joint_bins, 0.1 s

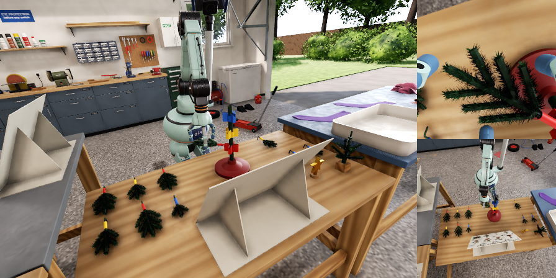R joints 26 18 118 3 38 -61, 342 -191 141, -6 -2 -100, 85 53 -6, 107, tips 0 -61 147, 53 31 147, -53 31 147. Torso joints 212. Base. Camera 1012 -662 537, -72 54 -43, 63 77 -8

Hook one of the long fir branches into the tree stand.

129 124 126 128 135 129 220 128 126 128 130 129 128 126 129 128 128 128 128 128
